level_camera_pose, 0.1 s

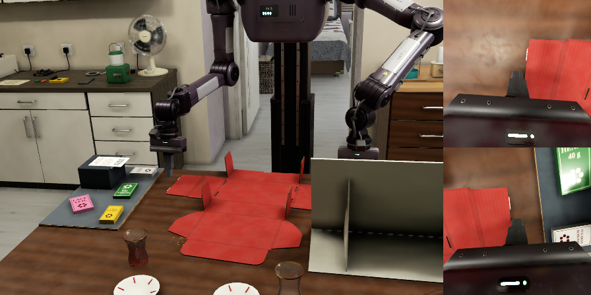R -205 617 1413, -5 98 -17, -95 0 30, 0. L 358 616 1234, -5 99 -16, -95 0 31, 0. Base. Camera 658, -2 35 93, 100 5 0
R449654603495598483405500530000 L589654559495599484405500531000 B500500500

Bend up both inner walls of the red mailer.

R449656603 L589656559495599484405500531001
